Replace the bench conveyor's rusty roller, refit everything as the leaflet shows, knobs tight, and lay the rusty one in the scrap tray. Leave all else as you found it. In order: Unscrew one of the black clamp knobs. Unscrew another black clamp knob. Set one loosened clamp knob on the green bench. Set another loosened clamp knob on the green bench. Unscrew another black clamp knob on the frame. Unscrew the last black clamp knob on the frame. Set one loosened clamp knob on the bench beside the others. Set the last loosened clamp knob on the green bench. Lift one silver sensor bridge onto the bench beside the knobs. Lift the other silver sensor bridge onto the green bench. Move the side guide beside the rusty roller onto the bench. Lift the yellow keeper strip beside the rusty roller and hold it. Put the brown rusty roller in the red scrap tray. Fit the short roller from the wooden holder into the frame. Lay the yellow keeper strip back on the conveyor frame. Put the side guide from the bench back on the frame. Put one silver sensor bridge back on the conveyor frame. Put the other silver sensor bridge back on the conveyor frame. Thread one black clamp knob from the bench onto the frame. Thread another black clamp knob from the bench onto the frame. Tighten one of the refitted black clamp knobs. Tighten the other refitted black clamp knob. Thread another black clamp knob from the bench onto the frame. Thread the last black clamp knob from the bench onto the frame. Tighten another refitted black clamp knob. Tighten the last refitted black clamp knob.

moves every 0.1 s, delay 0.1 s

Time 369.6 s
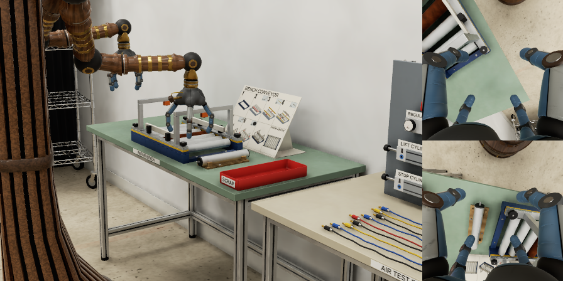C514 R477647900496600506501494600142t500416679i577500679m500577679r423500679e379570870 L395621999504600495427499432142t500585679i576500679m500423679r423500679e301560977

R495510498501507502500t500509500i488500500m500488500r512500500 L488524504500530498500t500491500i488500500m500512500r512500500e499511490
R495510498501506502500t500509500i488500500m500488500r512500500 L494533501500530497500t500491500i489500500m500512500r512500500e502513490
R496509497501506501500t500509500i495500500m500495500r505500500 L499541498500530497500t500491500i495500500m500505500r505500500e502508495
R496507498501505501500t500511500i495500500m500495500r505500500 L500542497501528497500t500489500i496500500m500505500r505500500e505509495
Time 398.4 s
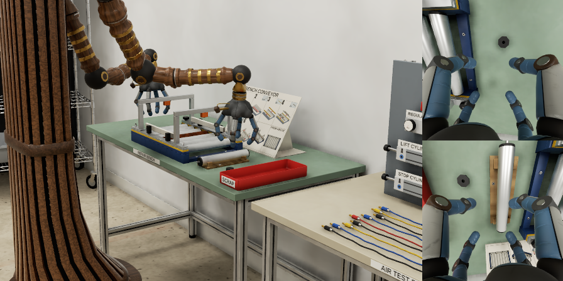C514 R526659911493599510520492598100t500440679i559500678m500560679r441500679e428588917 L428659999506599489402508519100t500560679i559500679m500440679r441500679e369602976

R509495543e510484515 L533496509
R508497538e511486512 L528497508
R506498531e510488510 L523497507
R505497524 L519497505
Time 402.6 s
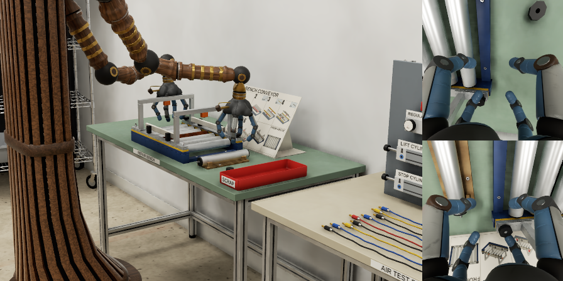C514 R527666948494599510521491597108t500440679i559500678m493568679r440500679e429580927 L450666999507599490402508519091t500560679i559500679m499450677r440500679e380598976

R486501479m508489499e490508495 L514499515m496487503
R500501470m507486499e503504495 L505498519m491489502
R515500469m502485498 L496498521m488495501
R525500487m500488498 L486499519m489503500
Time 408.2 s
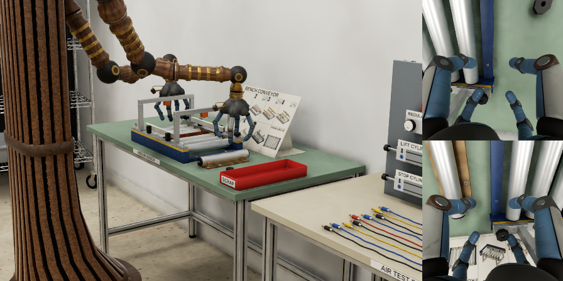C514 R523665947494599511520491598110t500440679i559500678m500570680r440500679e423583925 L454665999507599490402509520082t500560679i559500679m508458674r440500679e384595979

R508501468m502488499e511502494 L504499522m492475506
R521501478m499489499 L495499523m483476505
R529501501m498492499 L486499521m477486502
R522499519m496500500 L474500510m480502500
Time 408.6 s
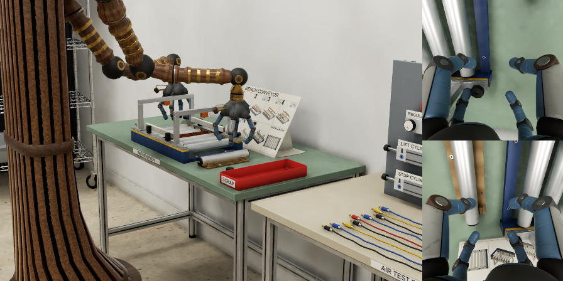C514 R526666936493599511520491598099t500440679i559500678m504559679r440500679e427583923 L456665999507599489403509522113t500560679i559500679m515428680r440500679e387592983

R506497525 L465499494m486511499
R491496522m496506501 L474499480m493516499e482514481
R483496516m499506501 L497499469m501516499
R481498508 L517499474m505510500
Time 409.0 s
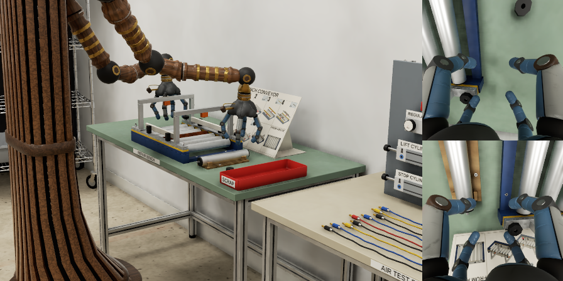C514 R531666947493599510520492598099t500440679i559500678m493558679r440500679e432579926 L445665999507599490402509518103t500560679i559500679m488437678r440500679e378599977

R480500500m508501500e485504503 L526501489m507501501
R482502491m506496499 L526501504m505493502
R484501483m507492499 L521501513m500485503
R493501474m504490499 L512500518m493481504
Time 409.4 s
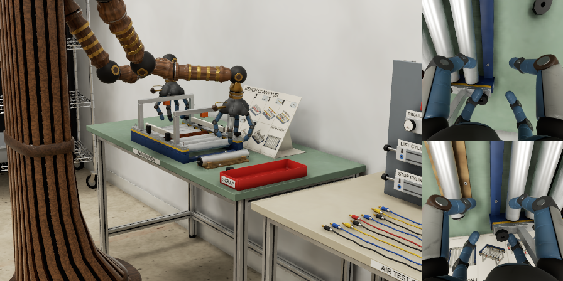C514 R524665947494599510520491598109t500440679i559500678m499568680r440500679e425581926 L453665999507599490402509519085t500560679i559500679m505455676r440500679e382596978

R508500468m501491499 L502499521m486484503
R520500479m498494499 L490499521m486495501
R527500501m497498500e535484505 L481499517m493502500
R523498512m497501500 L482499511m498505500
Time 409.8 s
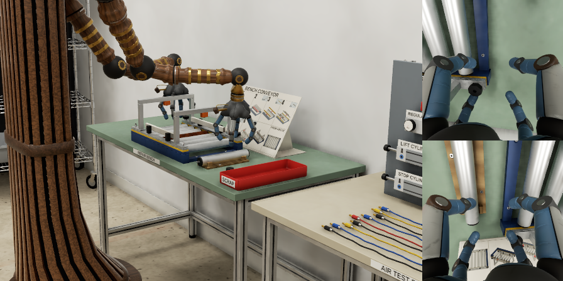C514 R527666937493599510520491598098t500440679i559500678m503558678r440500679e427584922 L456666999506599490402508520109t500560679i559500679m496431680r440500679e387592984

Rm498504501 L490499504m503506499
R501498500 Lm505506499
hold
Rm500501500 Lm503503500
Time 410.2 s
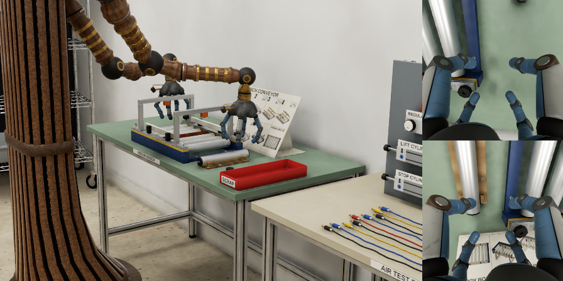C514 R533666940493599510520491598099t500440679i559500678m500559679r440500679e434580924 L451666999507599490402508519103t500560679i559500679m497438679r440500679e385593984

L493499494
L479500486
L481500477m501500500
L501500470
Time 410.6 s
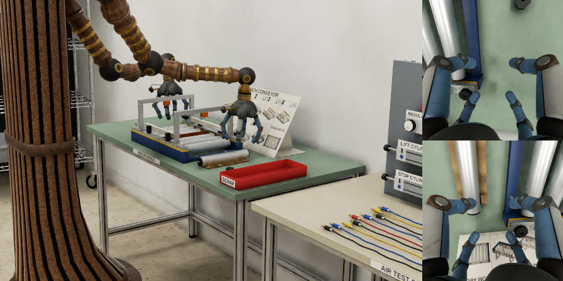C514 R533666940493599510520491598100t500440679i559500678m500559679r440500679e434580924 L445666999506599490402508519100t500560679i559500679m500441679r440500679e378598979

L519499476
L525500490e520489502
L524500504
L517499512m497497500
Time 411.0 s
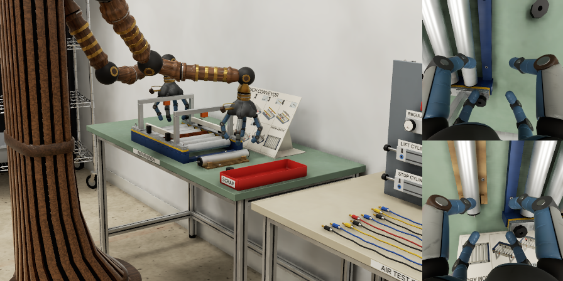C514 R533666940493599510520491598100t500440679i559500678m500559679r440500679e434580924 L453666999506599490402508520099t500560679i559500679m504442679r440500679e383595978

L507499517m495499500
L498498519m494503499
L488498518m495506499
L480499515m497509499
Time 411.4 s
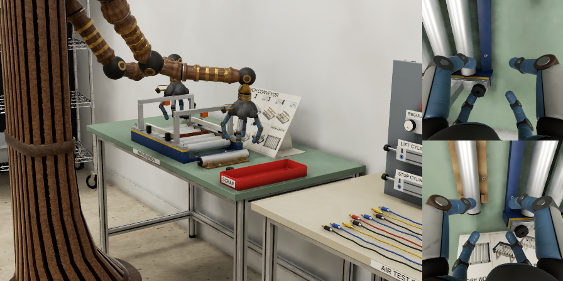C514 R533666940493599510520491598100t500440679i559500678m500559679r440500679e434580924 L457666999506599490402508519106t500560679i559500679m498434679r440500679e387592983

L482499509m501508499
L491499503m502505500
Lm503500500
hold
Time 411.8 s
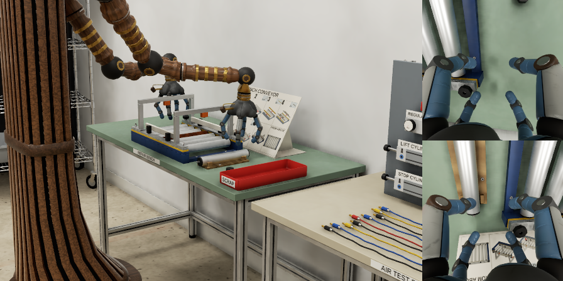C514 R533665940493599510520491598100t500440679i559500678m500559679r440500679e434580924 L451666999507599490402509519098t500560679i559500679m497442678r440500679e385593984

Lm502498500
R503499503t500504500i496500500m500495500r505500500 L504499502t500495500i495500500m501504500r505500500
R511498509 L512498508
R513498518t500504500i496500500r505500500 L522498505
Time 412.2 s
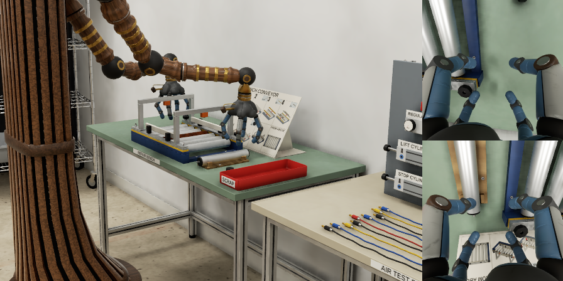C514 R534665942493599510520491598096t500442679i558500678m500558679r442500679e437578924 L453666999506599490402508519095t500557679i557500679m500443678r442500679e388591987

R506499528t500504500i496500500m500495500r505500500 L530498494t500495500i495500500m500504500r505500500
R496498532t500504500i496500500m500495500r505500500 L528497483i496500500m500504500r505500500
R486498527t500504500i496500500r505500500 L521497476t500495500i496500500r505500500
R482497520t500504500i496500500m500495500r505500500e492496509 L513497476501504499500t500496500i496500500m500504500r505500500
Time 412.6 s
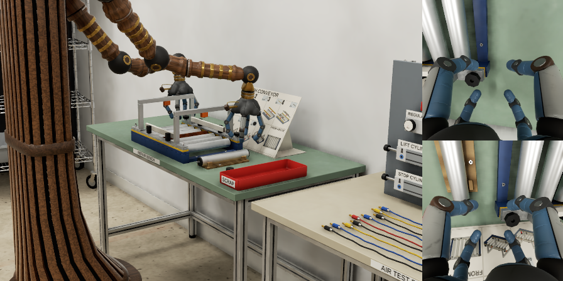C514 R536666953493599510520492598087t500446679i554500678m500553679r448500679e440575926 L464665999506599490402508519085t500552679i552500679m500447678r447500679e393587988

R484495513500502500500t500504500i496500500m500495500r505500500e493496508 L506495480501510498500t500496500i496500500m500504500r505500500
R490495507t500504500i496500500r505500500 L502496488501514498500t500496500i496500500r505500500
R496498502500502500500t500504500i496500500m500495500r505500500 L500499495500516498500t500496500i496500500m500504500r505500500
Rt500504500i496500500m500496500r505500500 L501499498500512499500t500496500i496500500r505500500
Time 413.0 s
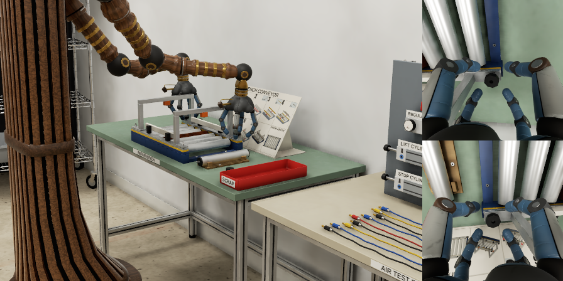C514 R530664959493599510522492597076t500451679i549500678m500547679r453500679e434575930 L467664999506599491406509532076t500547679i548500679m500452678r453500679e392589983

Rt500504500i496500500m500496500r505500500 L500499499500505499500t500496500i496500500m500504500r505500500
R499500499t500504500i496500500m500495500r505500500 Lt500496500i496500500m500504500r505500500
R498499499500501500500t500504500i496500500r505500500 Lt500496500i496500500r505500500
Rt500504500i496500500m500495500r505500500 Lt500496500i496500500m500503500r505500500
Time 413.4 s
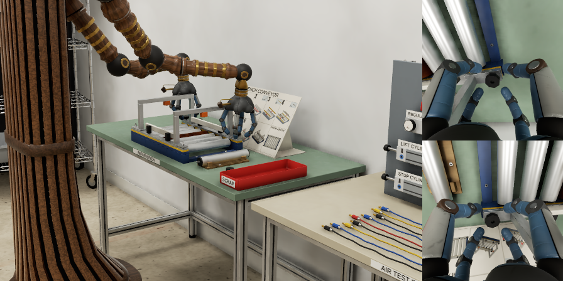C514 R530664960493599510523492597067t500456678i544500678m500542679r459500679e434575930 L468664999507599490410511542067t500542679i543500679m500456678r459500679e391589984

R499499499500500500500t500504500i496500500m500495500r505500500 Lt500496500i496500500m500503500r505500500
Rt500504500i496500500m500495500r505500500 Lt500496500i496500500m500503500r505500500
Rt500504500i496500500m500495500r505500500 Lt500496500i496500500m500503500r505500500
Rt500504500i496500500m500495500r505500500 Lt500496500i496500500m500503500r505500500
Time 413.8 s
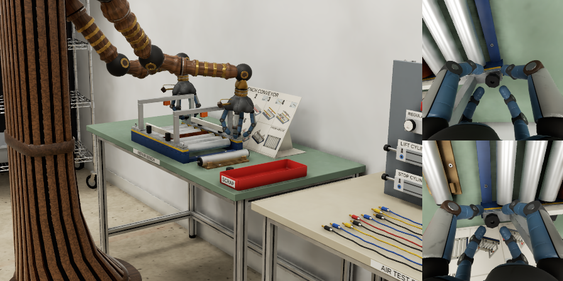C514 R530664960493599511523491597056t500461678i540500678m500537679r465500679e434575930 L468664999507599490410511542058t500537679i539500679m500459678r465500679e391589984

Rt500504500i496500500m500495500r505500500 Lt500496500i496500500m500503501r505500500
Rt500504500i496500500m500495500r506500500 Lt500496500i496500500m500503501r505500500
Rt500504501i496500501m500495500r506500500 Lt500496500i496500500m500504500r505500500
Rt500504501i496500501m500495500r506500500 Lt500496500i496500500m500505500r505500500
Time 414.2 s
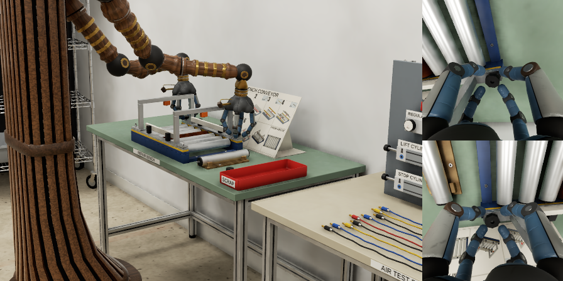C514 R530664960493599511523491597045t500466678i535500678m500531679r471500679e434575930 L468664999507599490410511542050t500532679i534500679m500462679r470500679e391589984

Rt500505500i495500500m500495500r506500500 Lt500496500i496500500m500505500r505500500
Rt500506500i494500500m500495500r506500500 Lt500496500i496500500m500505500r505500500
Rt500506500i494500500m500495500r501500499 Lt500496500i495500500m500505500r505500500
Rt500503500i495500500m500495500 Lt500496500i495500500m500505500r503500500
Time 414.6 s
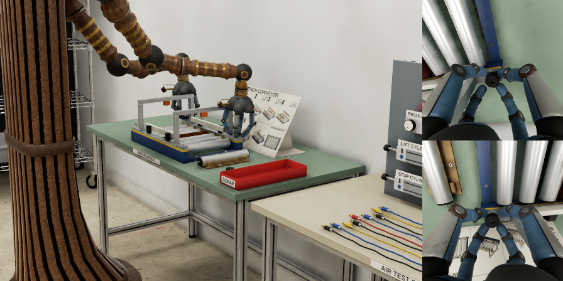C514 R530664959493599510523491597034t500472679i530500679m500526679r475500680e434575930 L468664999507599490410511542040t500527679i530500679m500468679r476500679e391589984

Rt500500499i494500499m500499499 Lt500496500i495500500m500505500r500500499
Rt500502499i498500499m500498499r503500499 Lt500501500i495500500m500505500
Rt500507497i494500497m500493496r508500497 Li498500500m500506500
Rt500511496i489500495m501487494r513500494 Li500501500m500506500
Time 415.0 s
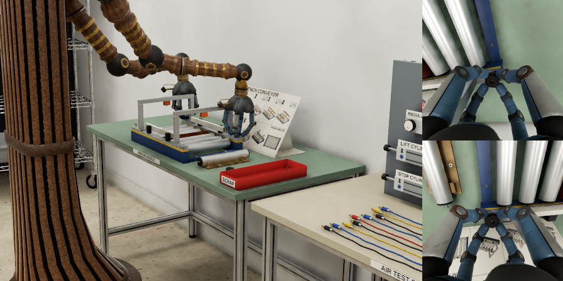C514 R530664959493599510523492597032t500473679i526500679m500524679r475500679e434575930 L468664999507599490410511542031t500524679i525500679m500473679r476499679e391589984

Rt500513494i485500492m501484492r516500492 Lm500506500
Rm501484492 Lt500496498i494500497m500505497r505500497
Lt500492497i488499495m500509494r511500495
Lt500489495i483499492m500514491r515500492
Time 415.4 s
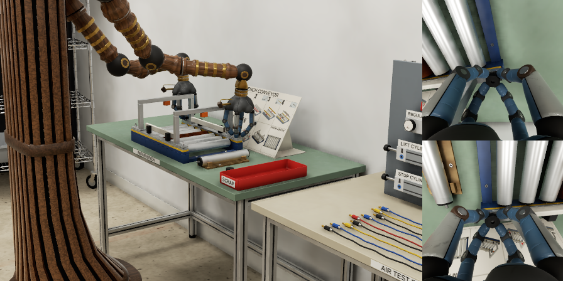C514 R530664959493599511523491597029t500475679i525500678m499523679r477500679e434575930 L468664999507599490410511542028t500525678i524501679m500478679r476500678e391589984

Ri486499493
L498499500i486500493
Li486500493
hold
hold
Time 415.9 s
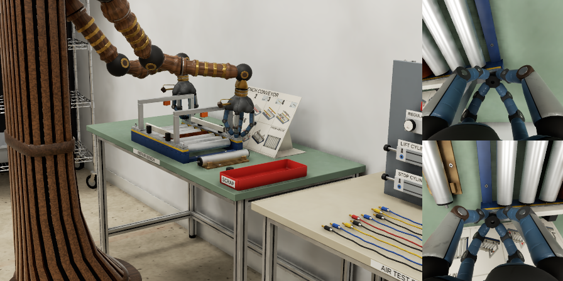C514 R530664959493599511523491597029t500475679i525500678m499523679r477500679e434575930 L468664999507599490410511542026t500524678i523500678m500478678r477500678e391589984

R499499499500492499500 L499499500500492501500
R499499499501485498500 L499499500499485502500e509495499
R499499499501483498500 L498498500499483502500
R499498499501483498500 L499497499499483502500
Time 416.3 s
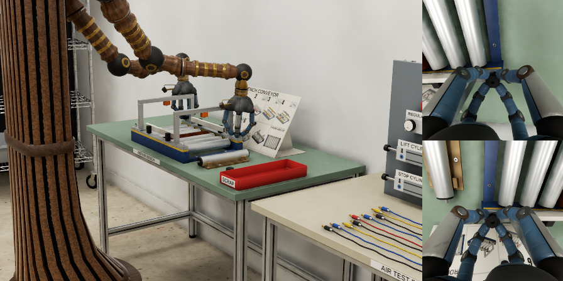C514 R530664959493599510505490599028t500475679i525500678m499523679r477500679e434576928 L468664999507599489404510525026t500524678i523500678m500478678r477499678e393589982

R499496499501489499500 L499496500500488502500
R499493499501495499500 L498494499500495501500
R499489499500497499500e503494504 L498492499500498500500
R499487497500498500500 L498491500500498500500
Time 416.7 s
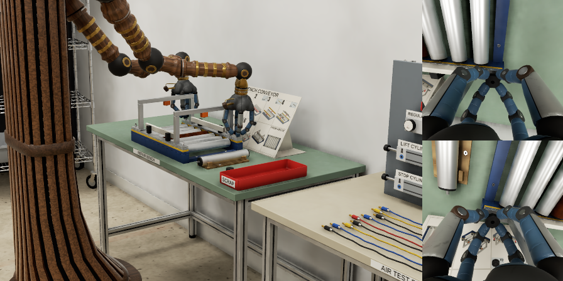C514 R530661959493599510493489599028t500475679i525500678m499523679r477500679e434576928 L467662999507599489401508514026t500524678i523500678m500478678r477499678e393589982

R502486488500499500500 L497487500500497501500
R505488476500500500500 L493484501500497501500m500513494r514499494
R508493463500503501500 L483489505
R511499453500506501500e511505490 L472496509500501500500
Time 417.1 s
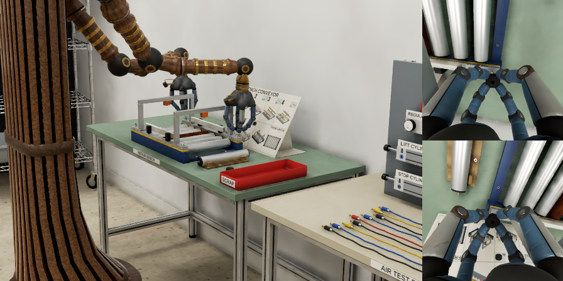C514 R532657952493599510492489599028t500475679i525500678m499523679r477500679e433577928 L465657999507599490401508510026t500524678i523500678m500478678r477499678e393589981

R511502449500508501500e512505489 L465500512500503500500
R511502449499508501500e514504487 L461501514500503500500
R511501449499508501500e516503487 L461502516500503499500
R511501449499507501500m502485493r515499493e517502487 L461504515500504500500
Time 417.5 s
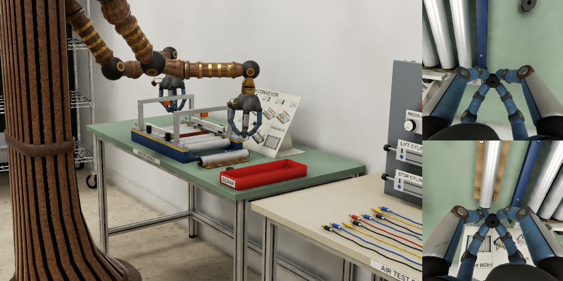C514 R537657930493599511504490599028t500475679i525500678m499523679r477500679e437580922 L449657999507599490401508514026t500524678i523500678m500478679r477499678e386593982

R512502449499507501500e518502486 L462509513500503500500
R512504450499508500500e518502485 L467516511500503500500
R510514454499507500500e517503483 L478526508
R508525462499505501500e517503482 L489532504
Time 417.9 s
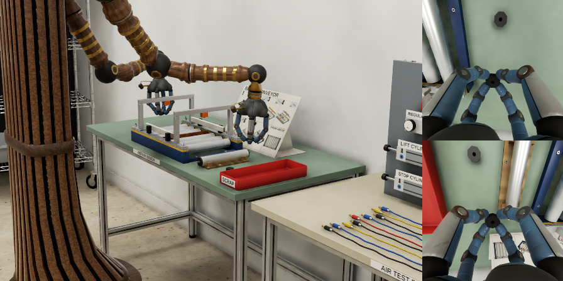C514 R543661905493599510517491598028t500475679i525500678m500523679r477500679e445582914 L434665999507599489402509519026t500524678i523500678m500478679r477499678e377597984

R505534478500503500500e513504484 L496533501501500500500
R502538492e507504487 L499529499
R499535498e505503489 L499524499
R498529500499500499500 L498519499i485500492m499512494r515500492
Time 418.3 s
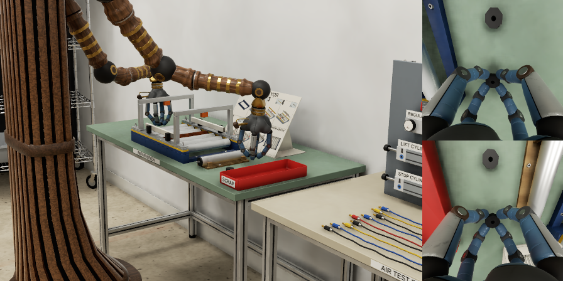C514 R545675899492599511520491598028t500475679i525500678m500523679r477500679e449584909 L433678999507599489402508519026t500524678i523500678m500478679r477499678e376598984

R498521500 L499514499
R498513501 L499510499
R499506500i486498494r514498493 L500504499
L500501499
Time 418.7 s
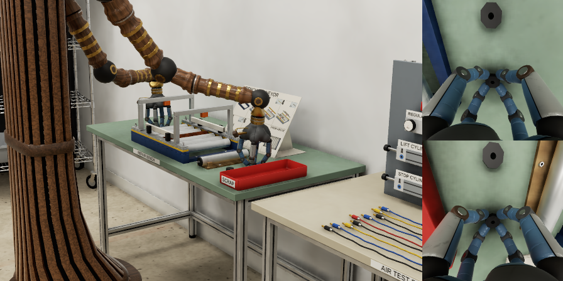C514 R544683899493599510520492598028t500475679i525500678m500523679r477501679e450585906 L432683999507599490402509519026t500523678i523500678m500477679r477499678e376597985

hold
hold
Rt500506497i492499496m501492496r507499496 Lt500496498i492500496m500506497r507500496
Rt500500501i499500500m500499500r500500501 L500501499500500500500t500500501i499500500m500501500r500500501
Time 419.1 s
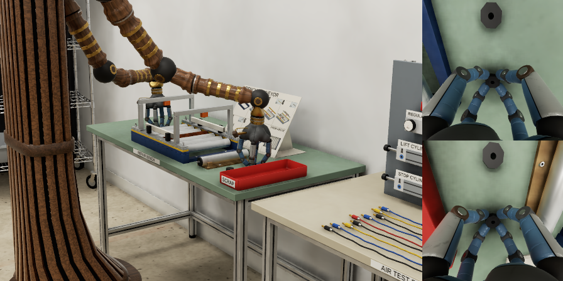C514 R544683899493599509520492598028t500475679i526500679m500523679r477501679e450585906 L432684999507599490402508519026t500523678i523499678m500477679r477499678e376597985

Rt500499500i501500500m500501500r499500500 Lt500501500i501500500m500499500r499500500
Rt500498500i501500500m500501500r498500500 Lt500502500i501500500m500499500r498500500
R499504500t500497500i502500499m500501499r497500500 Lt500503500i502500499m500499499r498500500
R499502500t500496500i502499499m500502499r496500500 L500499500t500504500i502500499m500498499r496500500
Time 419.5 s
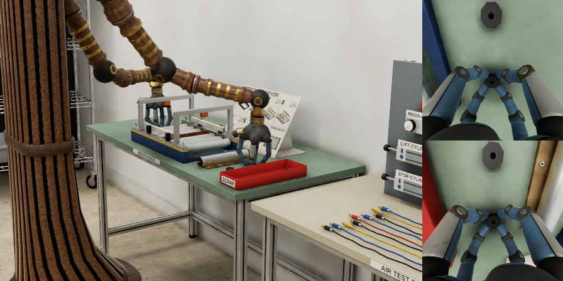C514 R544683899493599509520492598032t500475678i528501680m500526680r477501678e449585906 L433684999506599490402508519029t500524677i525499679m500475679r476499678e376597985

R499493500500496499500t500489501i508499499m500510499r487499501 L499489500499502499500t500512501i510501500m500490499r489501501
R499483500499492498500t500482501i513499500m500516500r480499501 L499476500497504497500t500519501i515501500m500485500r481501501
R499473501498489497500t500481500i517500500m500518500r480499500 L498469500495508495500t500519501i518501501m500481501r481501501
R498468500498487497500t500485500i516500500m500517500r483500500e492500508 L497468500494512493500t500515500i517500500m500483500r483501500
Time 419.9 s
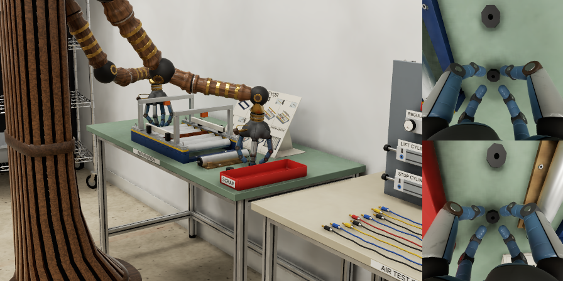C514 R545679900495600507511493599056t500461679i537500679m500536679r463500679e447586906 L433677999509599487403512523055t500539678i535500678m500465678r463500679e376598985

R498468501497487497500t500493500i510500500r490500500e493499508 L497471501493513492500t500508500m500489500
R500470501497487497500r495500500e495499505 L498475502493513491500m500494500r495500500
R500474501497489498500r499500500 L499477502493513491500
R499479501497491499500 L499480501494512492500
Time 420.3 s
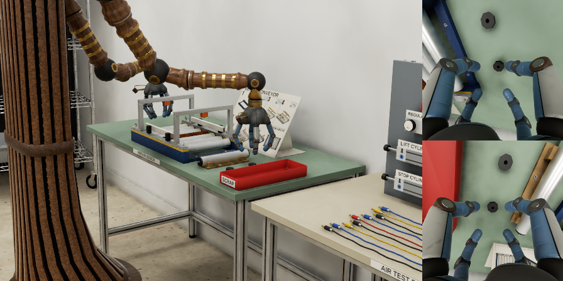C514 R545665900499600502491498600080t500450679i549500679m500550679r450500679e442587909 L432665999517595475412526540079t500550678i549500678m500451679r451500679e376596989

R499488499 L499487501496507495500
R499496499500498500500 L499495499
hold
hold
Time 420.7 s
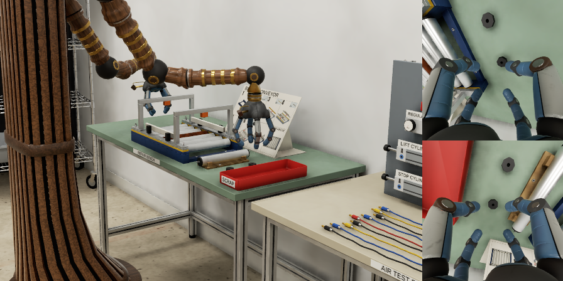C514 R545661900500600500484500599080t500450679i549500679m500550679r450500679e440588909 L432660999521593469418534546080t500550678i549500678m500451679r450500679e377594993

hold
hold
L500500499
hold
hold
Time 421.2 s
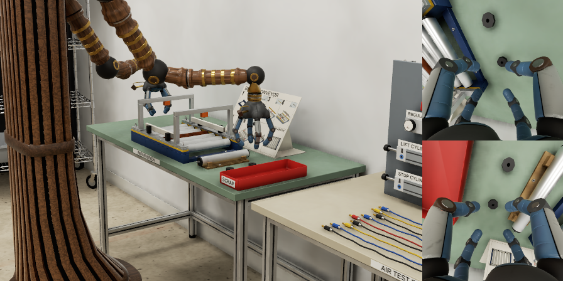C514 R545661900500600500485500599080t500450679i549500679m500550679r450500679e441587909 L432661999520593469418534546080t500550678i549500678m500451679r450500679e377594993

hold
Lt500503501i505500502m500497501r495500502
Lt500517505i524500505m500482504r479500504
Lt500533505i558500501m500461504r442500500
Lt500548500i574500489m500451500r425500488
Lt500539497i565500479m500456496r433500480
